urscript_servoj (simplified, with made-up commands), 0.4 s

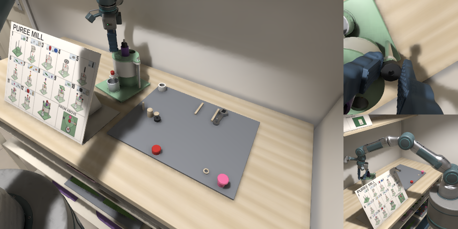R joints -25 52 62 3 57 68, 699 328 159, 12 11 -99, 69 70 16, 25. Torso joints 234. Base. Camera 113 -322 546, 64 36 -68, 54 -84 6
servoj([-0.4403, 0.9003, 1.0843, 0.0589, 0.9990, 1.1900])
rq_move(184)
set_torso([0.234])
set_base([0.000, 0.000, 0.0000])

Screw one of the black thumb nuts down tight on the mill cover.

servoj([-0.4333, 0.8970, 1.0898, 0.0925, 0.9949, 1.0364])
rq_move(142)
set_base([0.000, 0.000, 0.0005])
